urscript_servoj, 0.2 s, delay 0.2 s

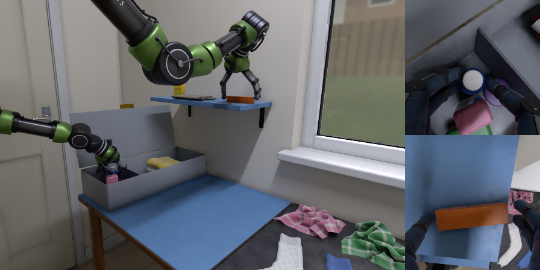R joints 10 39 79 43 -113 82, 710 -251 408, 28 0 -96, 20 -98 6, 114, tips 0 -66 145, 12 65 147, -12 65 147. L joints -22 -20 93 -18 -24 158, 423 172 74, 38 38 -84, 71 -71 0, 29, tips 0 24 145, 12 -21 146, -12 -22 146. Torso joints 803. Base. Camera -89 -759 467, 74 64 -22, 66 -76 1
servoj([0.1689, 0.6883, 1.3772, 0.7557, -1.9654, 1.4300]) # right
rq_move(24) # right
set_thumb([0.000, -0.066, 0.145]) # right
set_index([0.012, 0.065, 0.147]) # right
set_middle([-0.012, 0.065, 0.147]) # right
servoj([-0.3814, -0.3526, 1.6234, -0.3105, -0.4225, 2.7562]) # left
rq_move(197) # left
set_thumb([0.000, 0.024, 0.145]) # left
set_index([0.012, -0.021, 0.146]) # left
set_middle([-0.012, -0.022, 0.146]) # left
set_torso([0.803])
set_base([0.000, 0.000, 0.0000])

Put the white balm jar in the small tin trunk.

rq_move(56) # right
set_thumb([0.000, -0.058, 0.146]) # right
set_index([0.012, 0.056, 0.147]) # right
set_middle([-0.012, 0.056, 0.147]) # right
servoj([-0.3807, -0.3528, 1.6227, -0.3096, -0.4210, 2.7559]) # left
rq_move(187) # left
set_thumb([0.000, 0.027, 0.145]) # left
set_index([0.012, -0.024, 0.146]) # left
set_middle([-0.012, -0.026, 0.147]) # left
set_base([0.000, 0.000, 0.0003])
